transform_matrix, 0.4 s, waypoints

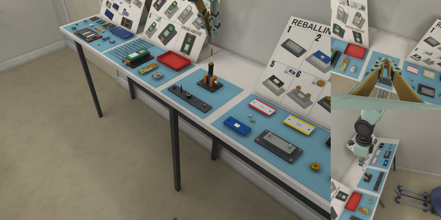R 1007 176 250, 39 6 -92, 18 -98 1, 8. Base. Camera 338 -377 640, 46 59 -66, 75 -66 -6
matrix: 0.902 0.179 0.393 1.007 0.167 -0.984 0.065 0.176 0.398 0.007 -0.917 0.250; gripper: 0.008
base: 0.000 0.000 0.000

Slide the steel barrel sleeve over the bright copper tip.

matrix: 0.896 0.180 0.407 1.015 0.166 -0.984 0.071 0.179 0.413 0.004 -0.911 0.233; gripper: 0.000
